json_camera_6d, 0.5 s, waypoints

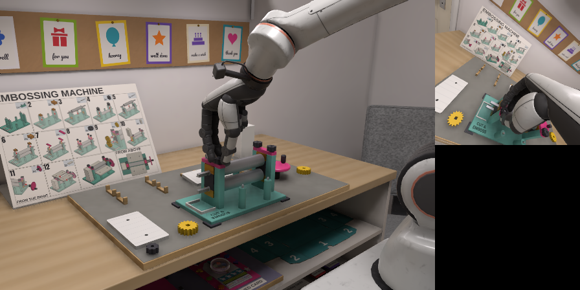R 7 23 881, -4 96 29, -54 -26 80, 13, tips 19 50 176, 34 84 178, 9 85 178, -14 58 83, -30 58 75. Base. Camera 415, 2 -96 -27
{"arm": {"position": [0.007, 0.023, 0.881], "rotation": [-0.840, 0.124, -0.529, -0.542, -0.261, 0.799], "gripper": 0.013, "thumb": [0.019, 0.050, 0.176], "index": [0.034, 0.084, 0.178], "middle": [0.009, 0.085, 0.178], "ring": [-0.014, 0.058, 0.083], "little": [-0.030, 0.058, 0.075]}, "base": [0.000, 0.000, 0.000]}

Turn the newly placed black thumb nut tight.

{"arm": {"position": [0.005, 0.023, 0.881], "rotation": [-1.000, -0.025, 0.013, 0.020, -0.291, 0.957], "gripper": 0.000, "thumb": [0.025, 0.075, 0.167], "index": [0.031, 0.071, 0.174], "middle": [0.009, 0.074, 0.173], "ring": [-0.014, 0.061, 0.079], "little": [-0.031, 0.060, 0.072]}, "base": [0.000, 0.000, 0.000]}
